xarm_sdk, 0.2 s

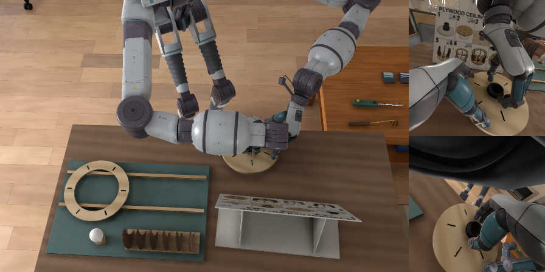R 648 -39 88, 0 0 -100, -99 11 0, 57, tips 22 19 153, 34 97 155, 10 97 155. L 660 32 79, -14 -63 -77, -98 21 0, 85, tips 22 13 152, 22 -130 153, 8 -54 93. Base. Camera 1276 -447 1394, -48 17 -86, 40 91 -4
right.set_servo_cartesian([647.5, -38.6, 87.6, -179.7, 0.1, -96.2])
right.set_gripper_position(407)
right.move_thumb(21.5, 19.3, 153.5)
right.move_index(33.6, 96.8, 154.7)
right.move_middle(9.5, 96.7, 155.0)
left.set_servo_cartesian([660.2, 31.8, 79.0, 180.0, -40.0, -102.4])
left.set_gripper_position(605)
left.move_thumb(21.7, 13.4, 151.9)
left.move_index(21.8, -129.6, 152.7)
left.move_middle(8.1, -53.9, 93.0)
base.move(0.0, 0.0, 0.0)

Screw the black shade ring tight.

right.set_servo_cartesian([648.4, -39.4, 86.1, -179.7, 0.1, -95.8])
right.set_gripper_position(329)
right.move_thumb(21.5, 23.7, 153.5)
right.move_index(33.6, 91.3, 154.7)
right.move_middle(9.5, 90.4, 154.9)
left.set_servo_cartesian([660.2, 31.8, 79.1, 180.0, -40.0, -102.4])
left.set_gripper_position(606)
left.move_thumb(21.6, 13.0, 152.1)
left.move_index(21.6, -129.8, 153.0)
left.move_middle(8.1, -53.9, 92.9)
base.move(0.1, 0.1, 0.0)
